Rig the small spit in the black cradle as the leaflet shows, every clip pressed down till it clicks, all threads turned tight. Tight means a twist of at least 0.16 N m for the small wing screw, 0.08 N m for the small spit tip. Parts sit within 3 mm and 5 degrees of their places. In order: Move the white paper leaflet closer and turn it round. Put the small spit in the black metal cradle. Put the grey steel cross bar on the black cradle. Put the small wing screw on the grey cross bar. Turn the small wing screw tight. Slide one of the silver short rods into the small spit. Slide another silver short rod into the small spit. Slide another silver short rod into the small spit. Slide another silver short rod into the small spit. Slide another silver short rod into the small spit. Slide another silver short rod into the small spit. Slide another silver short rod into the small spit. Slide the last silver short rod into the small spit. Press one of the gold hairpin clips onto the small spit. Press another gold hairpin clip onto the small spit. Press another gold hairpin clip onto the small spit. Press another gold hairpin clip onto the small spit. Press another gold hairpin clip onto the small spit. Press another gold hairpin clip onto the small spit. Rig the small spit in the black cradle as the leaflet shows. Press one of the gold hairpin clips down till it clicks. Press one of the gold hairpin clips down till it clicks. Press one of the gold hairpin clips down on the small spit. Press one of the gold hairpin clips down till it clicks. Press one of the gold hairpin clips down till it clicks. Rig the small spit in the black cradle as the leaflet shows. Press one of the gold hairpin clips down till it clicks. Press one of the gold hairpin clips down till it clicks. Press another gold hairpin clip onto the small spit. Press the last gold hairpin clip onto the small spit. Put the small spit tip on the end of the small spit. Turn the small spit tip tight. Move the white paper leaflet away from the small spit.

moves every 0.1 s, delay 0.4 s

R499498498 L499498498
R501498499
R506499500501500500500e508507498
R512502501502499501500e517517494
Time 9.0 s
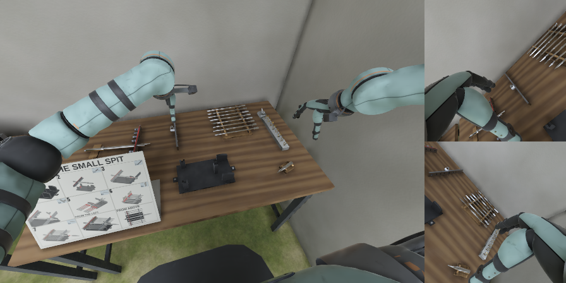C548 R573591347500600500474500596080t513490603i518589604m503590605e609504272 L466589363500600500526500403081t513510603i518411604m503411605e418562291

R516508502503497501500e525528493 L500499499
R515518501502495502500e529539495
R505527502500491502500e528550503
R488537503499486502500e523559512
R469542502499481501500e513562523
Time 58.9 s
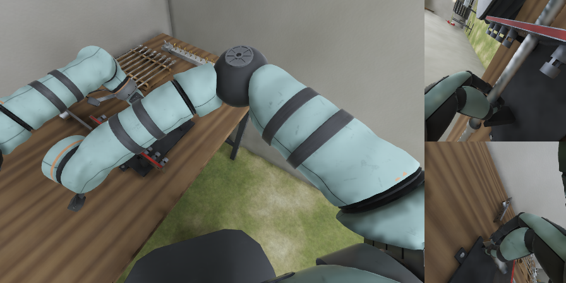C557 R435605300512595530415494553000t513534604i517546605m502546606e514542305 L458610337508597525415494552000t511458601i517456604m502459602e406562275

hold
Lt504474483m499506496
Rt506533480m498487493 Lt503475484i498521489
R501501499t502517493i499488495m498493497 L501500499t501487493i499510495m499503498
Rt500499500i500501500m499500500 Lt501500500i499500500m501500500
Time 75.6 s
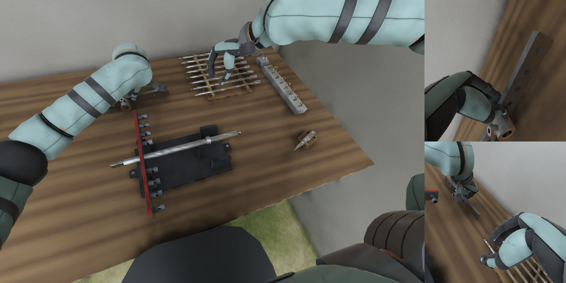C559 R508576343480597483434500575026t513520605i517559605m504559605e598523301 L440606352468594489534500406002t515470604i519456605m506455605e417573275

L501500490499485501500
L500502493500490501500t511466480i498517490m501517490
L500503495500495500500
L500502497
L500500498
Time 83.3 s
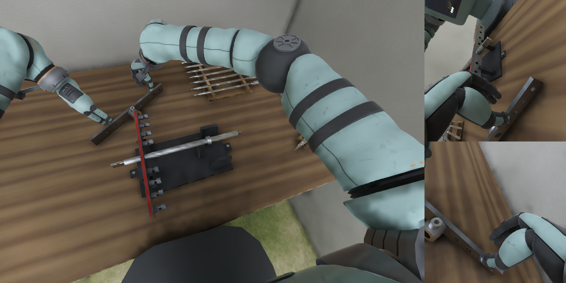C559 R451601360500600500418500557026t513520605i517559605m504559605e534544312 L427600324514597521418500557026t513480605i517442605m503441605e393570260

R501504497 L502504498
R500508497500499500500 L502509498500499500500
R500512497500498500500e494508497 L502513497500498500500
R501514498 L501514497
R502512498 L501514498
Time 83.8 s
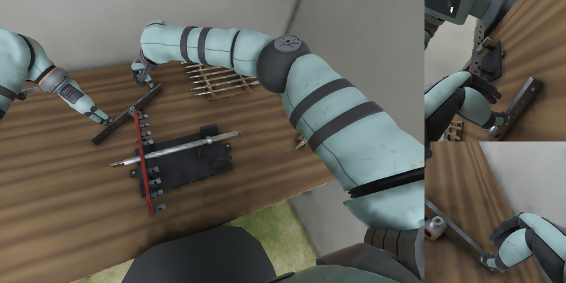C559 R451602360500600500417500556026t513520605i517559605m504559605e534544312 L427601324514597521418500557026t513480605i517442605m503441605e393570260

R502509498 L501510499
R502505499 L501505499
hold
L501499499
R501498498t500504500i500497500m500497500 Lt500497500i500502500m500503500
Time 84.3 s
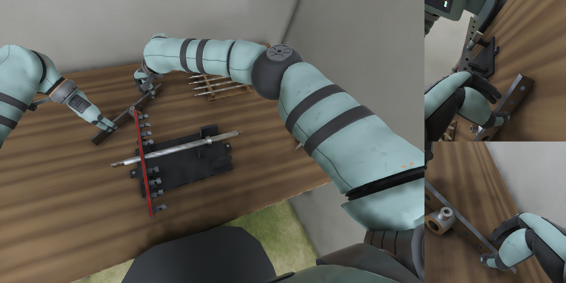C559 R450609359500600499416501555026t513520605i517559605m504559605e533548312 L427609324514597521417500555026t513480605i517442605m503441605e395575258

Rt500506500i500495500m500495500 Lt500495500i500504500m500505500
Rt500506500m500495500 Lt500495500m500505500
Rt500505500i500495500m500495500 Lt500495500i500504500m500505500
Rt500505500i500495500m500495500 Lt500495500i500504500m500505500
Rt500505500i500495500m500495500 Lt500496500i500504500m500505500
Rt500505500i500494500m500495500 Lt500495500i500504500m500505500
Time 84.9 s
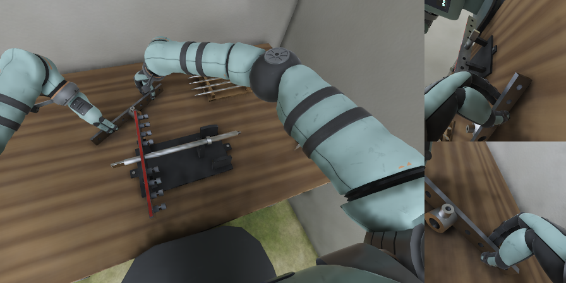C559 R450610359500600500416500555019t513523605i517555605m504555605e533549312 L427611324514597521417500555020t513477605i517444605m503444605e395576258

Rt500505500i500494500m500495500 Lt500495500i500504500m500505500
Rt500501500i500494500m500494500 Lt500495500i500504500m500501500
Rt500507497i500495498m500497498 Lt500498500i500504500
Rt502521491i499487494m500493496 Li500502500m500502499
Rt505534482i499480489m500491494 Lt501485494i500508497m500507497
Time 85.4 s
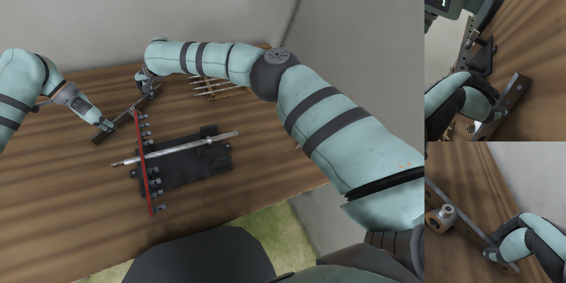C559 R450610359500600500416500555006t513529605i517548606m504548606e533549312 L427610324514597521417500555008t513471605i517450605m503451606e395576258

Rt505536479i499478488m501489494 Lt503472486i499516492m501511495
Rt505536479i499478487 Lt505464479i499522488m501514493
hold
Rm499488494 Lt505467480
hold
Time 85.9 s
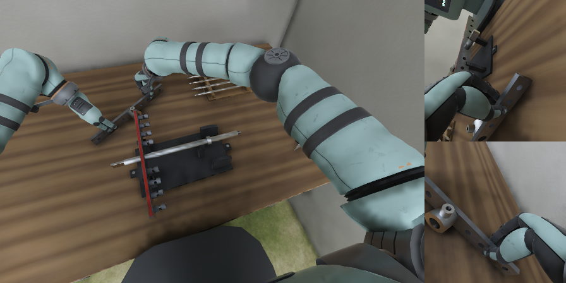C559 R450611359500600499416500555002t513531604i517546605m503546605e532549312 L427610324514597521417500555003t513468605i518452605m503452606e395576258

Lm498514493
hold
hold
hold
R502497498
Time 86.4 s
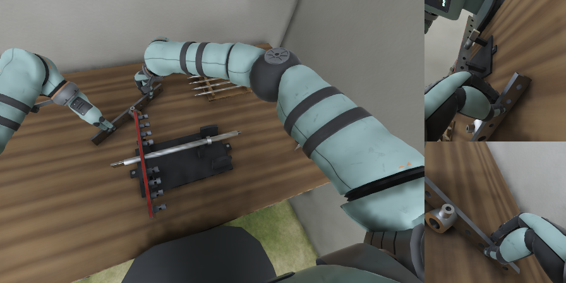C559 R450611359500600500416500555001t513532604i518545605m501546605e533549312 L427611324514597521417500555002t513467604i517453605m506452605e395576258

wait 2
R502495498 L501496499
R502492498 L501493499
R502488498 L502488499
R503483497m504488493 L503483498
R504475497501499500500 L505476497500499500500
